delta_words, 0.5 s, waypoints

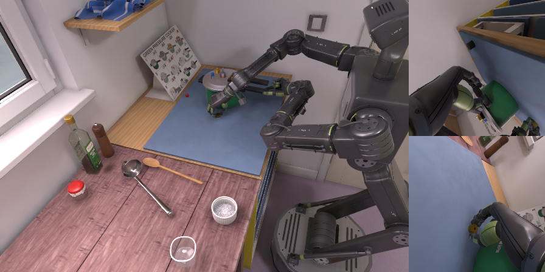R 5 846 1100, -6 96 26, -98 -1 -20, 21, tips 15 27 125, 24 61 126, 6 64 126, -10 40 66, -22 39 60. L 248 763 1142, -89 30 34, -42 -27 -87, 23, tips 15 -27 124, 24 -64 125, 6 -67 125, -10 -43 56, -22 -42 51. Base. Camera 877, -5 67 74, 100 7 0

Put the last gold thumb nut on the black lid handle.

R up 35 tipright 1 close 18t502515495i498492497m500494497r500500495l501500495 L right 0 tipaway 0 close 15t498492498i500502500m500509497r500500500l500500500 B500500500
